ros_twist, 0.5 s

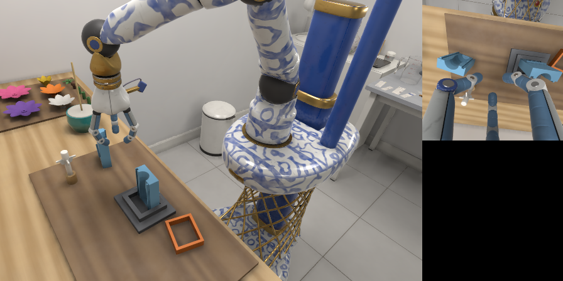R 474 -185 171, -2 -4 -100, 40 91 -4, 41, tips 0 -29 147, 25 15 146, -25 14 147. Base. Camera 706 392 602, -58 -57 -59, -74 66 9

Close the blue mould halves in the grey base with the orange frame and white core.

twist: {linear: {x: 0.017, y: -0.144, z: -0.033}, angular: {x: 0.00, y: 0.05, z: -0.91}}
gripper: {position: 0.041}
thumb: {thumb_x: 0.000, thumb_y: 0.000, thumb_z: 0.000}
index: {index_x: 0.000, index_y: 0.000, index_z: 0.000}
middle: {middle_x: 0.000, middle_y: 0.000, middle_z: 0.000}
cmd_vel: {linear: {x: 0.000, y: 0.000}, angular: {z: 0.000}}
